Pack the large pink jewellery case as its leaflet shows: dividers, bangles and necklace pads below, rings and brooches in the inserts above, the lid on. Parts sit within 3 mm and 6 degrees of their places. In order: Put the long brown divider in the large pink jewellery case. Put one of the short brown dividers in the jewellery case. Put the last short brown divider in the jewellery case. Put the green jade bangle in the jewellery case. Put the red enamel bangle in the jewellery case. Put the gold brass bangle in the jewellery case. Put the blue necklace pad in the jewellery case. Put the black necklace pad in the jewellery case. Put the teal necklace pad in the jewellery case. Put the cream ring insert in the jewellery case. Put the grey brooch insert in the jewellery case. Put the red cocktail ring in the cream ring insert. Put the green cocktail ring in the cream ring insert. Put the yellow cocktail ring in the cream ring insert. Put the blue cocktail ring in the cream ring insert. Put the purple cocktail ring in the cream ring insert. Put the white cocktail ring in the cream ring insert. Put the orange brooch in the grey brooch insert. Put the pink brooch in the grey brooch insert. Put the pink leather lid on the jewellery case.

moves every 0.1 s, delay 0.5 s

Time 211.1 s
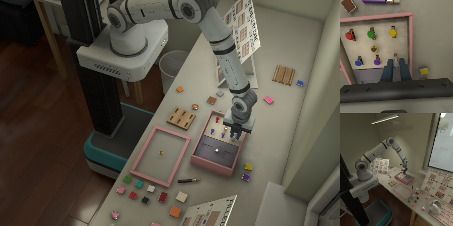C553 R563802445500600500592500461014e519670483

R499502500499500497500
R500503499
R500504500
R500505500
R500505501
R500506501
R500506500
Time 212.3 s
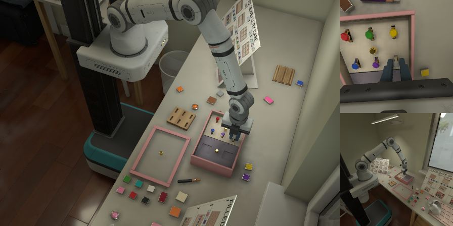C553 R563806445503600499592496461014e520672482

hold
hold
hold
R500499500
hold
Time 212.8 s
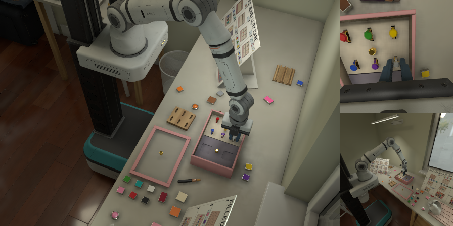C553 R563807445503600499592496461023e520672481

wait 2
R500493500
R498484502
R493476509500503500500
R486474518500507500519
R476482532501514500500
R466493544501520501500
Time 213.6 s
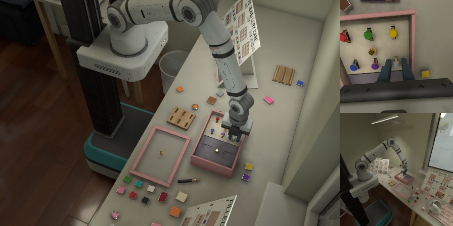C553 R563806445503600499592496461022e520671482

R462502550501523501500
R462505550501524501500
R462507549501524501500
R463507549501523501500
R465507547501522502500
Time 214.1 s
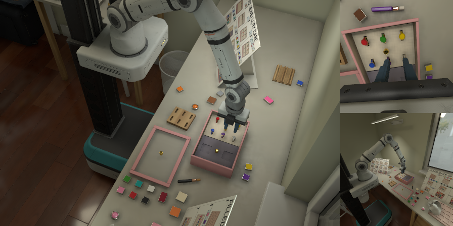C553 R554796458503600499583497444041e514658490

R467506543502520502500
R476505532501515501500
R485503520501510501500
R493501509
hold
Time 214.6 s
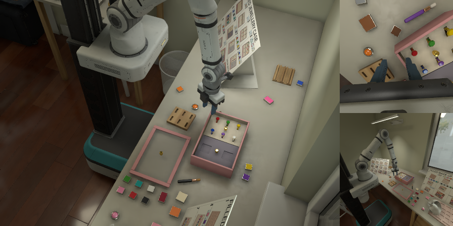C553 R536799482502600499555498416041e513651499

R500500500500500500500
R500500500
hold
hold
R500505500
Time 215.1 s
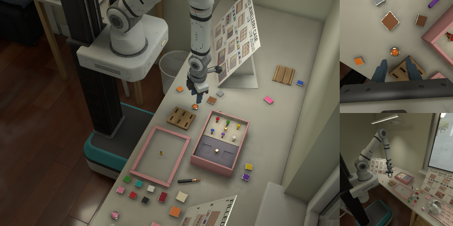C553 R527801494500600500537500407041e514650502

R500512501
R501522502
R501528503
R500528502
R500524501
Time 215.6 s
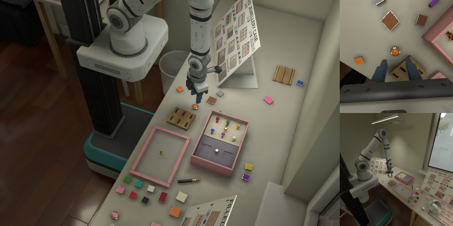C553 R527801494500600500537500407041e515651501

R499517501
R500511501
R500506500
hold
hold
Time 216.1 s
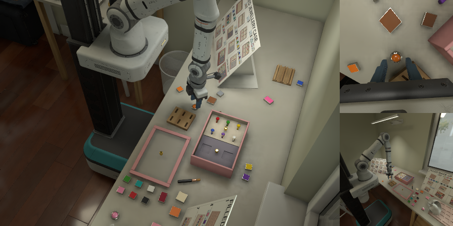C553 R527814495500600500537500407041e524663497

R500499500500500500478
hold
R500500500
hold
hold
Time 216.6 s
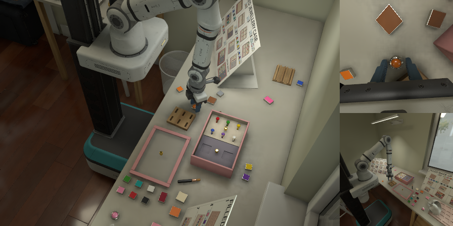C553 R527818495500600500537500407041e526666496

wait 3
R500493500
R500484500
R499469500500501500500
R499457497500504500500
R502454483500513500500
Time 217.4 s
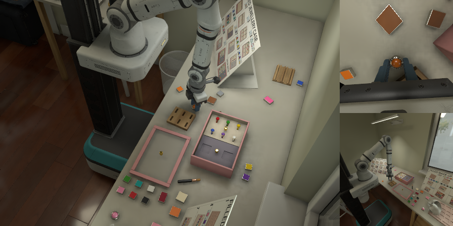C553 R527818495500600500537500407030e526666496

R504459469500523500500
R506472455500528500500
R507483447500530501500
R508492442500530501500
R508497441500530500500
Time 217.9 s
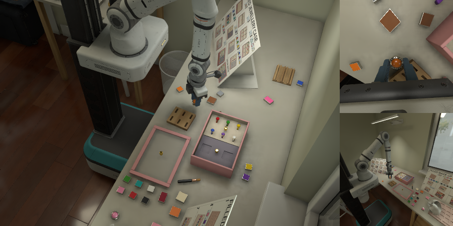C553 R527804494500600500532500405030e514650501

R507500442499530500500
R507502443499529500500
R507505446499527500500
R507508450499526500500
R505517462499524500500
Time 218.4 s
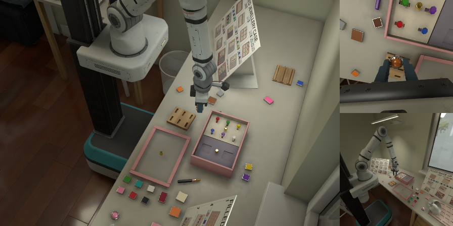C553 R531792464500600501474501403030e503648491

R504524475499521500500
R502524488500516500500
R501518497500510500500
R500509501499505500500
R500503501
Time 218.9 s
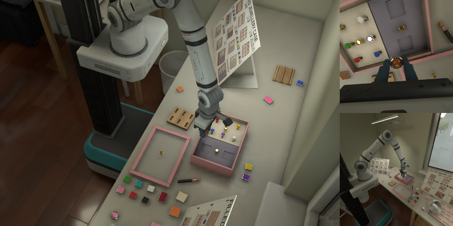C553 R533795439500600500434500425030e502659477

R500500500500500500500
hold
hold
hold
R500501500
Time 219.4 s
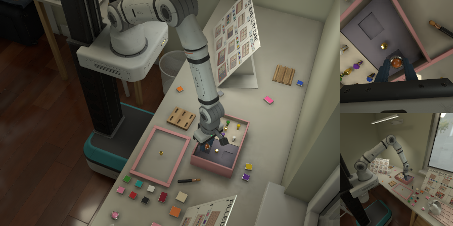C553 R534804434500600500419500441030e505665473

R499502500
R499504500
R499504500
R500504500
R500503500
R500503500
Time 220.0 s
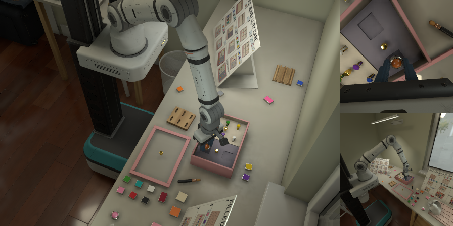C553 R534805434500600500420500441030e505666472

hold
R500500500500500500515
R500500500500500500507
hold
hold
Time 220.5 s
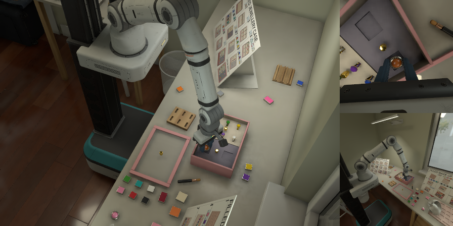C553 R534807434500600500420500441030e505667472

hold
R500500500
hold
hold
hold
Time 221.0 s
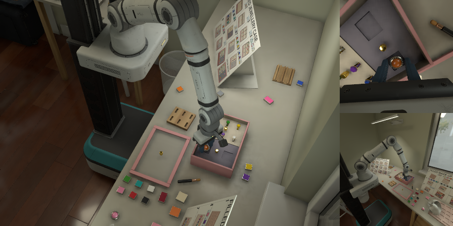C553 R534807434500600500420500441037e505667472

R500492500
R498483500
R489474499
R478471497500500500504
R460477494499500499500
R446487492
R439494491499501499500
R438498490
R439500486499500500500
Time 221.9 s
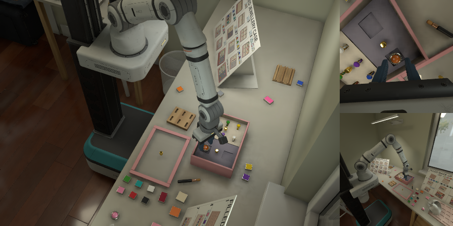C553 R531799434500600500420500441037e500660474

R441502479499500500500
R445503471499501500500
R448504465499501499500
R452505460
R456506456498500500500
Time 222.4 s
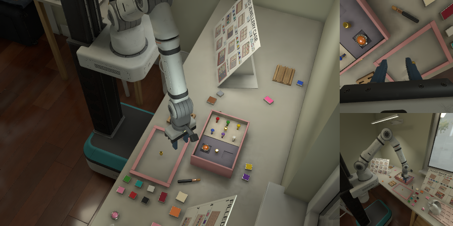C553 R498794428502600498419500441041e481653471

R459506452498500500500
R462506450
R464507448499501500500
R466507447498501499500
R469507448
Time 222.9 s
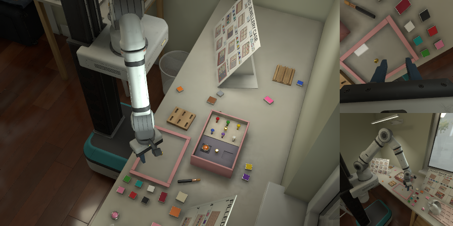C553 R473796412504600497419501442041e463658461

R473506452498500500500
R481505463498500500500
R489503477
R496501489
hold
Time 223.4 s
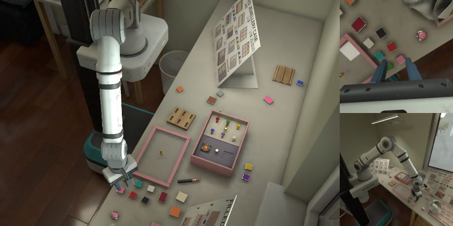C553 R452799385505600494418501442041e450674450

hold
hold
hold
R501505499
R502512498
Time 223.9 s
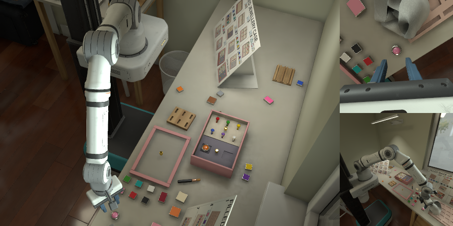C553 R445801371505600493418500442041e447682446

R503522496
R503528495
R502528497
R501524499
R501517499
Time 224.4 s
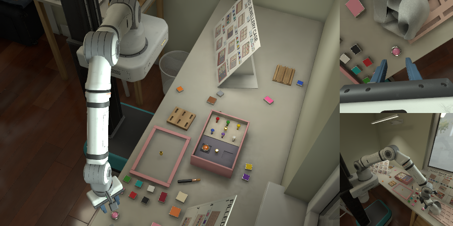C553 R445804371505600493418500442041e447684446

R500512500
R500506500
hold
hold
R500499500500500500478
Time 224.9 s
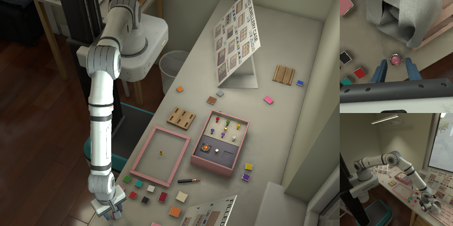C553 R446817369505600493418500442041e448695442

hold
hold
hold
hold
hold
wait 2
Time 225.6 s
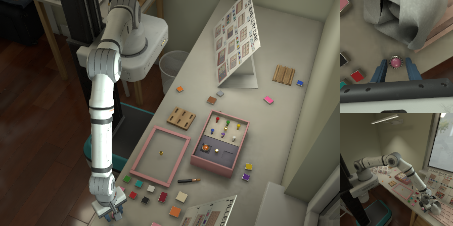C553 R446818369505600493418500442034e448696442

R500492500
R500481500
R500464502
R502452506
R507451521
R513459538501500500500
R518473551502500501500
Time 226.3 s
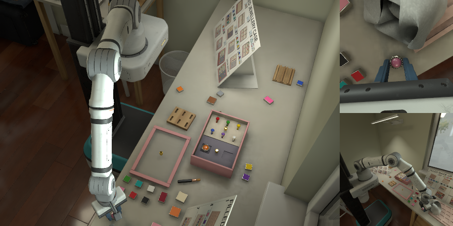C553 R446816369505600493418500442030e448693442

R520486558
R521495561
R521498561
R522500561502500500500
R525501559502500501500
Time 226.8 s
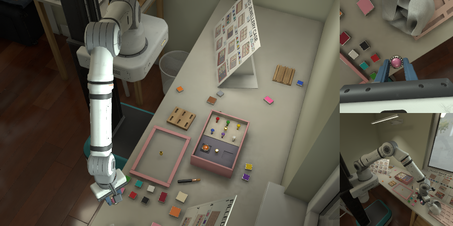C553 R450794380505600492418500442030e451668454

R530500556
R535500552
R543500545502500500500
R550500537502500501500
R556500525
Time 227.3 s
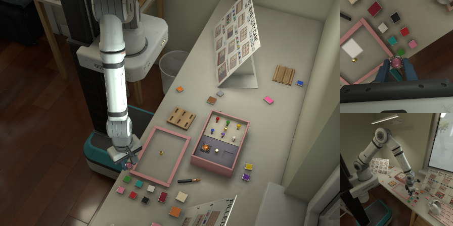C553 R462792412504600494418500443030e459652466

R560500515501500500500
R562500504
R563500496501500500500
R563500489501500500500
R563500485501500500500
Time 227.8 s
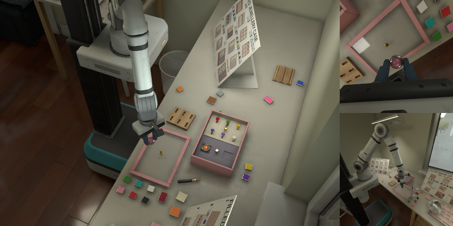C553 R485792436502600496418499443030e475647475

R562500483501500500500
R561501483
R559504483501500500500
R554508485
R542517489
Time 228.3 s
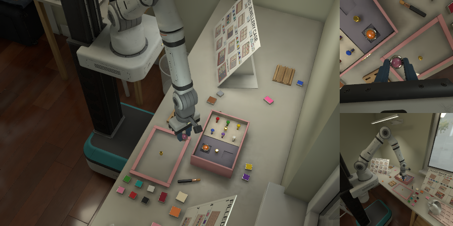C553 R518792436501600498418499443030e494653477

R528524492500500500500
R514525495
R504521498
R500512500
hold
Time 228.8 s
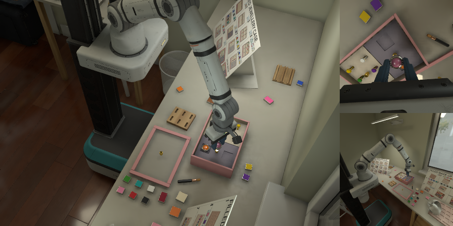C553 R549794427500600500418500443030e509667475

hold
hold
hold
R500500500499500499500
R500501500497500498500
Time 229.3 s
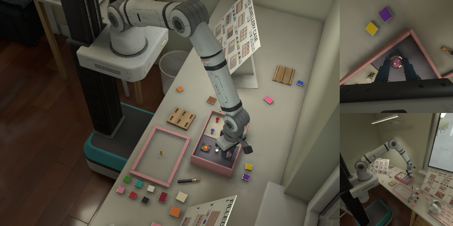C553 R554804426500600500418500443030e513675472

R500501500496500497500
R500502500495499496500
R500502500496499497500
R500503500
R500503500
R500503500
R499502500
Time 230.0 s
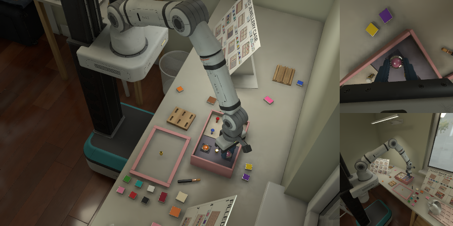C553 R554805426503600495418500443030e513674473

hold
R500501500500500500515
R500500500500500500507
hold
hold
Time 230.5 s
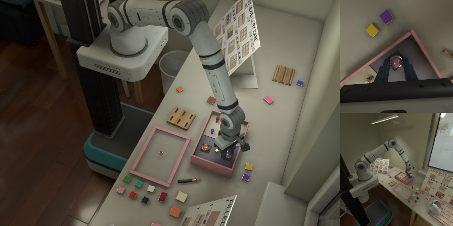C553 R554806426505600493418500442030e513674473

hold
hold
hold
hold
R500492500
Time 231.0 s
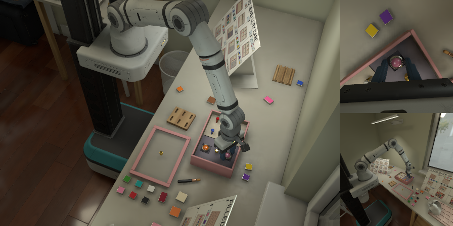C553 R554807425505600493418500442037e513674473

R498483500
R487474502500498500500
R473472503500495501497
R456480504501490501500
R442493506502486502500
R436501507502484503500
R435503507502484503500
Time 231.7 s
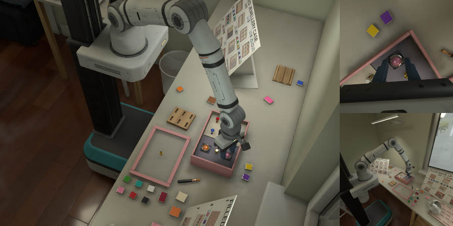C553 R552801426505600493419500441037e510669474

R435504507502484502500
R435505507502484502500
R438505507502484502500
R443504506502486502500
R457503504501489502500
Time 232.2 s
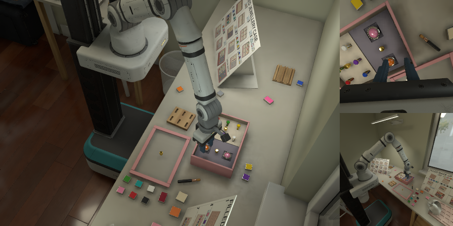C553 R523796429503600496436499423034e495658473

R473502503501493502500
R488501502
hold
hold
hold
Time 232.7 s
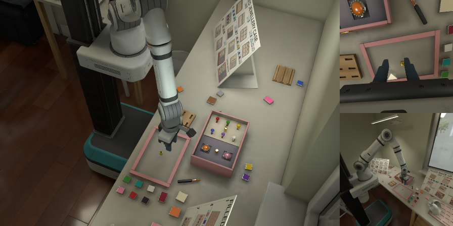C553 R494798432502600499457500410034e479654468

hold
R500506500
R500513499
R499521499
R499527499
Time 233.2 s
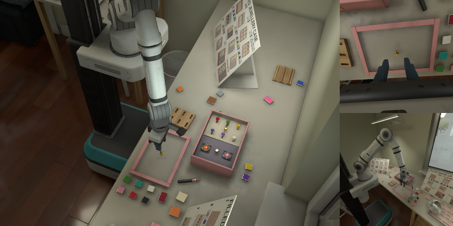C553 R489799433500600500461500408034e477654468

R499528499
R500524499
R500518500
R500512501
hold
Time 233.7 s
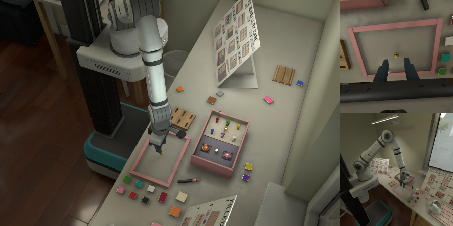C553 R489805433500600500461500408034e479660463

R500501500
hold
R500500500500499500466
hold
hold
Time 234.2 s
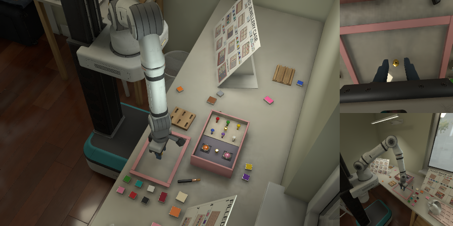C553 R489816433500600500461500408034e480667458

hold
hold
hold
hold
hold
R500491500
